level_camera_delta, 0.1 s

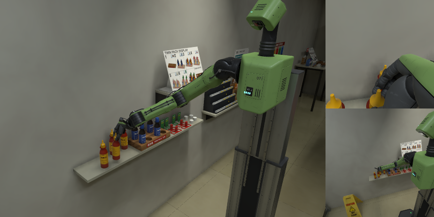R -266 662 1257, -48 88 -5, -31 -11 94, 20, tips 15 26 124, 24 61 125, 6 61 125, -10 40 59. Base. Camera 844, 1 36 93, 100 -2 0

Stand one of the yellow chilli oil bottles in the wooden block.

R519461472504504498485t502517495i499492498m499492497r500501498 B500500500
